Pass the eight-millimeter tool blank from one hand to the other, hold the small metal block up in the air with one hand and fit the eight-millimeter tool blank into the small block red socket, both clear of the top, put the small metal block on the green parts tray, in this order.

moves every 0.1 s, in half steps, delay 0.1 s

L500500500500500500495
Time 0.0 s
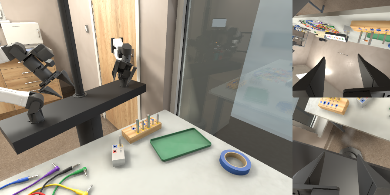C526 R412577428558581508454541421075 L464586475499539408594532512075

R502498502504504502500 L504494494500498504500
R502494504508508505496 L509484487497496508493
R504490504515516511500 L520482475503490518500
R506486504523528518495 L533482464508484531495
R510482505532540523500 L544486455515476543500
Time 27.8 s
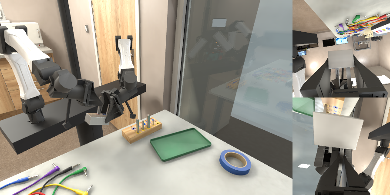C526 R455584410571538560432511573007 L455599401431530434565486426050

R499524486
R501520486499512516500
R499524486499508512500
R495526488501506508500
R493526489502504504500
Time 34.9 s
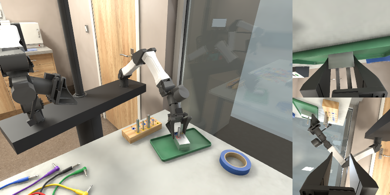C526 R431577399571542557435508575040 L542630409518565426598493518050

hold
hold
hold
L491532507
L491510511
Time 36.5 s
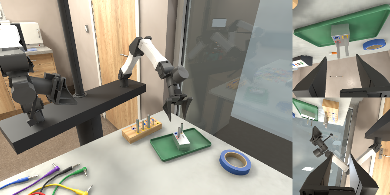C526 R431577398571542557435508575040 L541605417517565426598493517068

L490462523
hold
hold
hold
L502470502496502498500
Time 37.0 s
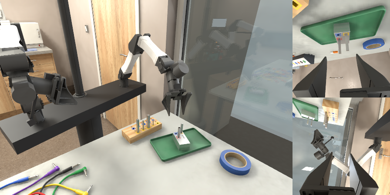C526 R431577398571542557435508575040 L539604420515568428599496516068

hold
hold
hold
hold
hold
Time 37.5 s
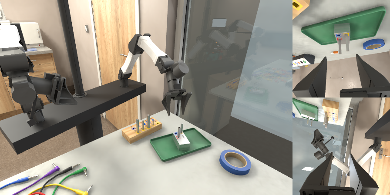C526 R431577398571542557435508575040 L539604420514568428599496516068

hold
hold
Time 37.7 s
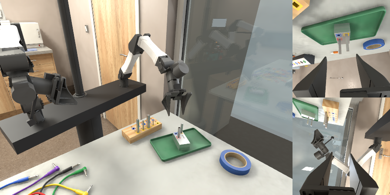C526 R431577398571542557435508575040 L539604420514568428599496516068

hold
hold
hold
hold
hold
hold
hold
hold
hold
hold
hold
hold
hold
hold
hold
hold
hold
hold
hold
hold
hold
hold
hold
hold
hold
hold
hold
hold
hold
hold
hold
hold
hold
hold
hold
hold
hold
hold
hold
hold
hold
hold
hold
hold
hold
hold
hold
hold
hold
hold
hold
hold
hold
L502472500
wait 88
done
